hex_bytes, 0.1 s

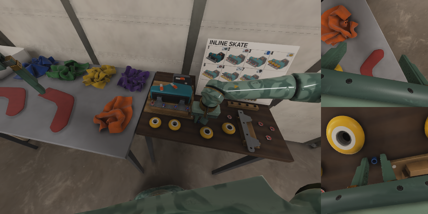R 197 501 293, 0 100 1, -98 0 18, 25. L -366 208 183, 0 100 0, -81 0 -59, 110. Base. Camera 1316, 0 80 61, 100 0 0

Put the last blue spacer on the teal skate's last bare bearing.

8078017FB800800800FFF800800800800800800000800800800
